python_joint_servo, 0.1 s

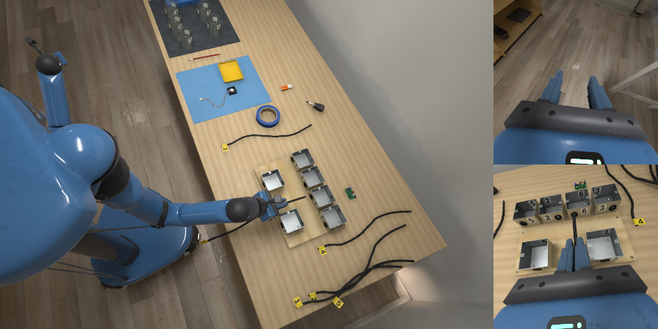R joints 63 1 125 21 -77 157, 367 -613 112, 63 -49 -60, -60 -80 2, 7. L joints 29 -5 141 -29 -87 -156, 377 506 162, 35 74 -57, 91 -42 0, 48. Torso joints 586. Base. Camera 35 -594 1048, 38 17 -91, 52 -85 6
right.servo_j([1.103, 0.025, 2.181, 0.359, -1.349, 2.748])
right.gripper.move(0.007)
left.servo_j([0.514, -0.085, 2.463, -0.499, -1.521, -2.725])
left.gripper.move(0.048)
torso.move(0.586)
base.move(0.000, 0.000, 0.000)

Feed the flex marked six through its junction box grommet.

right.servo_j([1.083, 0.026, 2.100, 0.351, -1.263, 2.734])
right.gripper.move(0.000)
